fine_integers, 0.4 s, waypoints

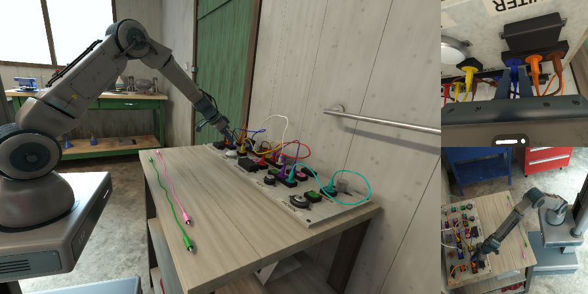R 663 345 59, 65 6 -76, -9 100 1, 12. Base. Camera 386 -521 318, 24 92 -31, 97 -23 7
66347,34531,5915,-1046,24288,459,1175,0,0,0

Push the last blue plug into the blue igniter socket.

66545,34536,4101,-1038,24295,456,0,5,0,3
